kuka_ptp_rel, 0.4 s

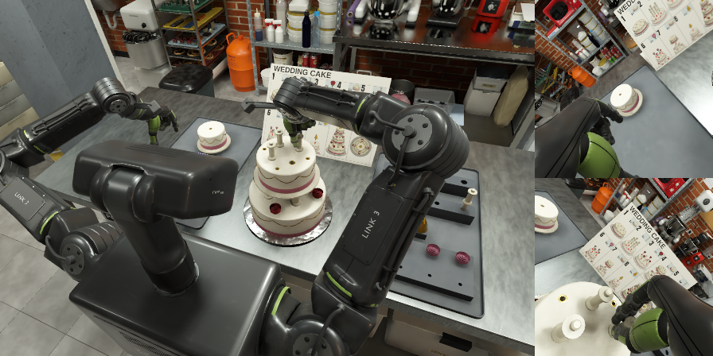R joints 137 17 -121 97 99 -55 61, 513 -16 270, 4 -5 -100, 96 26 2, 2, tips 16 36 125, 23 49 124, 7 58 125, -10 42 59, -21 41 53. L joints 143 78 -120 116 87 -75 38, 438 354 245, -1 -1 -100, -100 0 1, 57, tips 15 2 124, 15 -96 126, 6 -44 74, -10 -40 66, -22 -39 59. Torso joints 443. Base. Camera -148 -251 826, 64 32 -70, 38 -92 -7

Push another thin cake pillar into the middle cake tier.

R: PTP_REL {A1 0.07, A2 -0.06, A3 0.21, A4 -0.25, A5 0.25, A6 -0.25, A7 -0.24}
R: GRIP(10.4)
R: SET_thumb({thumb_x -0.3, thumb_y -11.7, thumb_z 1.0})
R: SET_index({index_x 0.1, index_y 5.7, index_z 0.2})
R: SET_middle({middle_x 1.4, middle_y 9.7, middle_z 2.4})
R: SET_ring({ring_x 0.1, ring_y -0.5, ring_z 0.3})
